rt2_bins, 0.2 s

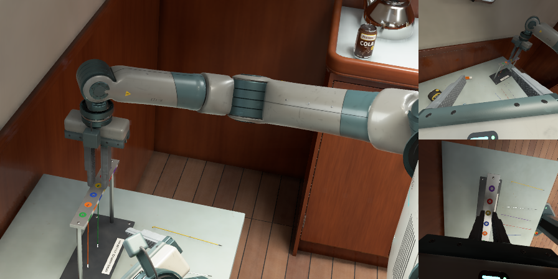R 739 -293 217, 0 0 -100, -100 0 0, 20. L 589 114 399, 64 -60 -49, -50 -80 33, 128. Camera 329 855 1215, 12 -80 -58, -98 -20 8

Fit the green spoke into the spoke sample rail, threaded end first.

0 128 128 126 128 128 128 215 128 128 128 128 128 128 0
